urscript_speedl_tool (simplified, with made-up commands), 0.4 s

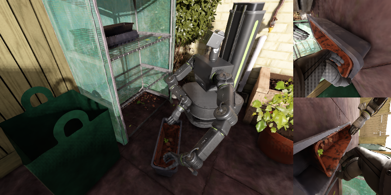R 148 791 795, -62 77 18, -24 3 -97, 22, tips 12 22 104, 17 57 105, 3 57 105, -10 57 102, -23 59 92. L 87 827 466, -80 59 -16, -7 -34 -94, 46, tips 13 -10 104, 18 -69 105, 3 -69 105, -10 -69 102, -24 -70 92. Camera 962, -2 57 82, 100 4 0

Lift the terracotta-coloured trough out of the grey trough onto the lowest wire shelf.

right: speedl(in_tool([0.008, -0.026, 0.022, 0.00, -0.20, -0.18]), a=5)
right: rq_move(184)
right: set_thumb([0.000, 0.000, 0.000])
right: set_index([0.000, 0.000, 0.000])
right: set_middle([0.000, 0.000, 0.000])
right: set_ring([0.000, 0.000, 0.000])
right: set_little([0.000, 0.000, 0.000])
left: speedl(in_tool([0.001, 0.000, 0.000, 0.00, 0.00, 0.00]), a=5)
left: rq_move(110)
left: set_thumb([0.000, 0.000, 0.000])
left: set_index([0.000, 0.000, 0.000])
left: set_middle([0.000, 0.000, 0.000])
left: set_ring([0.000, 0.000, 0.000])
left: set_little([0.000, 0.000, 0.000])
